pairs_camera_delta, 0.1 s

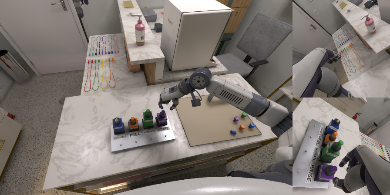R 102 50 641, 1 63 78, -99 -11 9, 17, tips 15 24 124, 15 70 125, 6 43 74, -10 40 66, -21 39 59. L -196 -279 393, 0 63 77, 21 76 -62, 96, tips 15 12 123, 21 -106 124, 4 -106 125, -13 -107 122, -28 -104 102. Base. Camera 688, 1 -63 -77

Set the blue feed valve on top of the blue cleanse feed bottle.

R: position x=+5 y=+0 z=+2 rotation rx=-0.1 ry=-0.3 rz=+0.2 grip=-1 thumb thumb_x=+0 thumb_y=+0 thumb_z=+0 index index_x=+0 index_y=+0 index_z=+0 middle middle_x=+0 middle_y=+0 middle_z=+0 ring ring_x=+0 ring_y=+0 ring_z=+0 little little_x=+0 little_y=+0 little_z=+0 | L: position x=+8 y=-1 z=+1 rotation rx=-0.1 ry=-0.3 rz=+0.3 | base forward=+0 left=-43 turn_left=+0.1
